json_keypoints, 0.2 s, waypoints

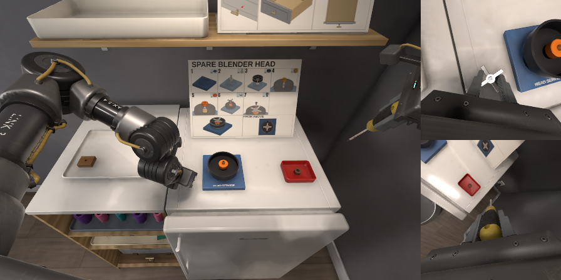R 526 -285 311, 42 -3 -91, 86 -31 41, 33. L 470 172 21, 47 -10 -88, -22 -98 0, 32. Base. Head 12 46. Camera 129 17 586, 67 14 -73, 21 -98 0
{"right": {"points": [476.0, -281.9, 420.1, 503.5, -276.8, 300.4, 549.0, -293.2, 321.9]}, "left": {"points": [414.0, 184.0, 126.6, 464.5, 146.3, 21.3, 476.0, 197.4, 21.5]}, "base": [0.0, 0.0, 0.000], "head": [0.208, 0.811]}

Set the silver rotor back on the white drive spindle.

{"right": {"points": [475.7, -281.9, 420.4, 517.5, -281.8, 307.4, 534.7, -288.0, 315.5]}, "left": {"points": [413.1, 183.8, 126.5, 467.2, 161.7, 21.2, 471.6, 181.5, 21.3]}, "base": [0.2, 0.0, 0.000], "head": [0.206, 0.811]}
